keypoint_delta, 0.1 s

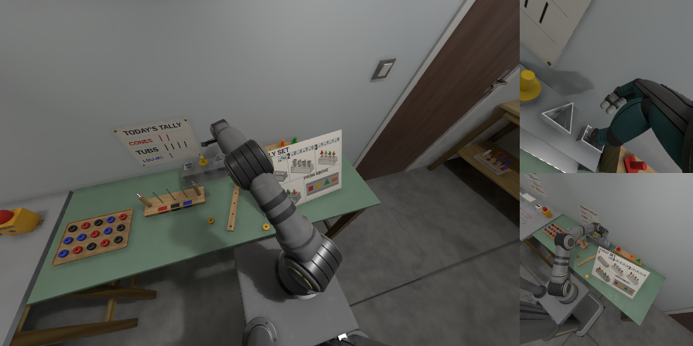R -176 595 600, 0 100 -1, -23 1 97, 36, tips 13 15 104, 18 63 105, 4 64 105. Base. Camera 758, 0 80 60, 100 0 0

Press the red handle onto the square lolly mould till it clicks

R560501522495501494506501505t500500500i500499500m500500500 B500500500
